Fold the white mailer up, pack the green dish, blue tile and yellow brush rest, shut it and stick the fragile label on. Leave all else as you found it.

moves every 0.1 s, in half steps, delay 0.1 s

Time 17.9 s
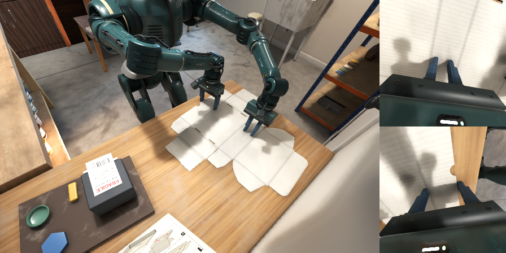C551 R529653404503600497430504571072e473572363 L570654365483597482429500570024e565587447

R507500491
R509498491
R509492491496500494500
R509482491493500492500
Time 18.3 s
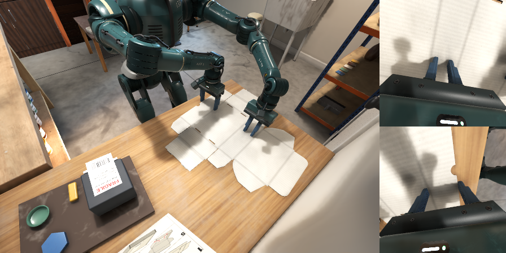C551 R530653403504600496430506571072e473572363 L570654365483597482429501570024e565587447

R509474491487500487500
R509470489483502481500
R509466489478502478500
R511464489474500474500
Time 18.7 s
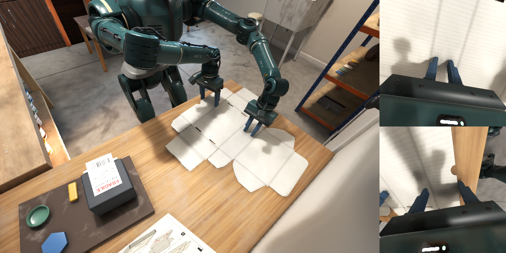C551 R530648403514598487431519570072e472567364 L570654365483597482429501570024e565587447

R513462489472500472500 L498524502
R515462487474502472500e506456522
R515462485474502472500e508460523
R517460483472500474500
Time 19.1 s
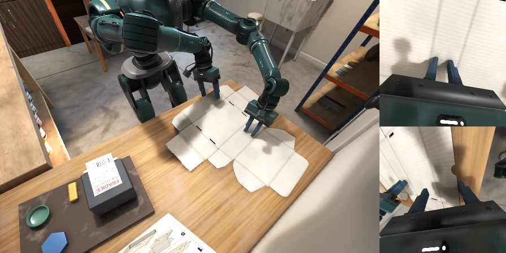C551 R530640403531590469437544564073e472558367 L571654365483597482429501570024e565587447

R524452474476500478500
R533442465485502485491
R539444457500502500500
R541454455511502513485
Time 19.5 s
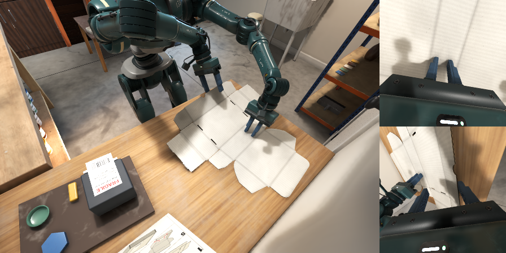C551 R533629400540583460442556558067e472551370 L571654364484597481429502570022e565587447

R535464461519500519500
R528464472524500522494
R526468472524500524500
R528470472524500524495
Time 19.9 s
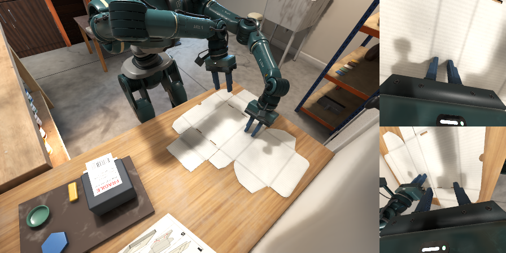C551 R540620392525593474435537566051e467551366 L571654365484597482429501570023e565587447

R535468463524500524500
R541468459522500522500
R535472463517500517500
R526480472513500511500
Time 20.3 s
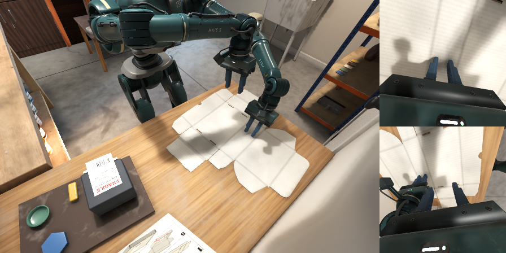C551 R548613384509599491430513571046e472555367 L571654365483597482429501570023e565587447

R515490485506500506500
R506498494500500502497
R502500498498502500497
hold
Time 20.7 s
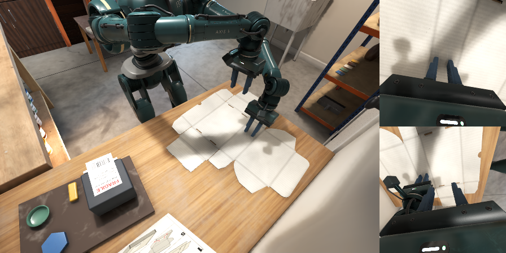C551 R551610382505600495430507571043e475557370 L571654365483597482429501570023e565587447

R502502498500500500500
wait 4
R502502498
hold
hold
R491508511494500494504e483486493
R478516524487500487511e471478486
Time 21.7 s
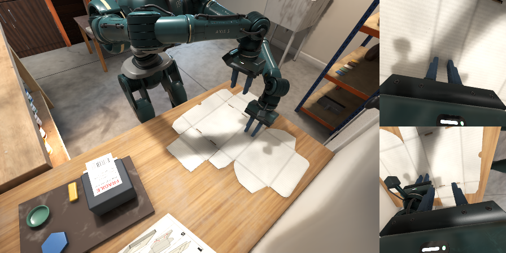C551 R551610382505600495430507571043e475557370 L571654365483597482429501570023e565587447

R463522537483500481500e461472483
R453526548478500476508
R448528552474500474500
R448528554474498474507
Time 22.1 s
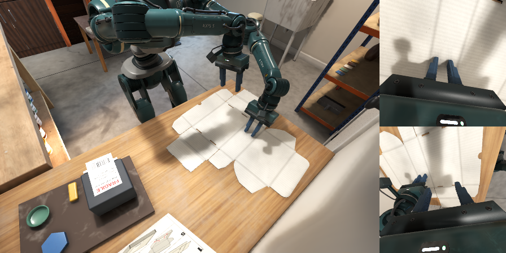C551 R543615390519596481433527569060e467551367 L571654365483597482429501570023e565587447

R448528556476498476500
R448534554476500476503
R455552548480500479500
R467574539485500483500e557516538
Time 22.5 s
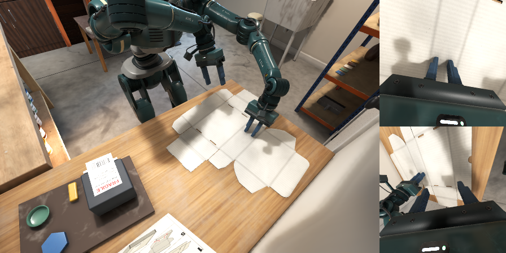C551 R531622402537585462440553560070e467545370 L571654365484597482429501570023e565587447

R482592521e560540529
R494596506498500498500e551556514
R506576494e532550504
R513548487e514530497
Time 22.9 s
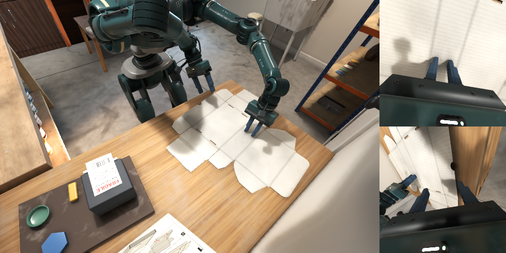C551 R526640407543579456445562556070e480553376 L571654365483597482429501570023e565587447

R519522481
R521504480
R517490481
R513478485
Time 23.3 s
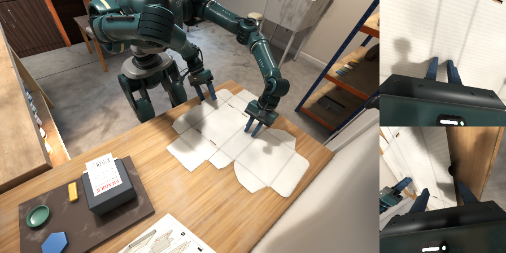C551 R529647404543579456445562556070e481557376 L571654365483597482429501570023e565587447

R513464487
R517454483
R522446478
R526440472500502500495
